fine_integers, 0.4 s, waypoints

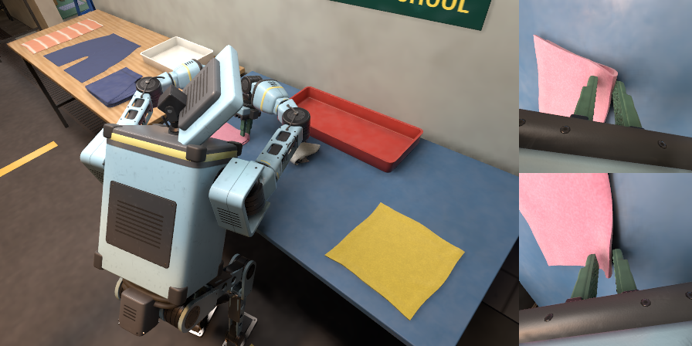R 522 7 31, -35 11 -93, 88 -29 -36, 20. L 600 227 30, -36 12 -92, 88 -29 -38, 22. Base. Camera -471 -659 945, 61 38 -70, 44 -89 -11
52151,739,3120,-22911,-16512,3131,2049,59967,22662,2992,-22752,-16392,3239,2204,0,0,0

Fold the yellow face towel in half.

52144,742,3089,-22900,-16501,3148,3999,59937,22648,3008,-22740,-16373,3248,4007,-7,-3,0
